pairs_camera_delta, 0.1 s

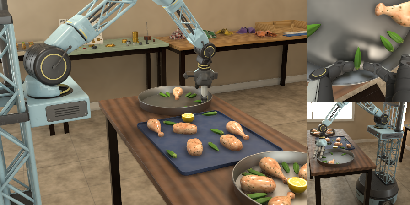R 252 -16 1891, 5 85 52, 8 -52 85, 21, tips 0 -24 158, 30 120 162, 0 21 160, -30 123 159. Base. Camera 604, -3 -95 -31

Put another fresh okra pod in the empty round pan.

position x=+0 y=-24 z=-16 rotation rx=+0.0 ry=-0.2 rz=-0.1 grip=+1 thumb thumb_x=+0 thumb_y=+0 thumb_z=+0 index index_x=+0 index_y=+4 index_z=-4 middle middle_x=+0 middle_y=+0 middle_z=+0 ring ring_x=+0 ring_y=+1 ring_z=-1 | base forward=+0 left=+0 turn_left=+0.0
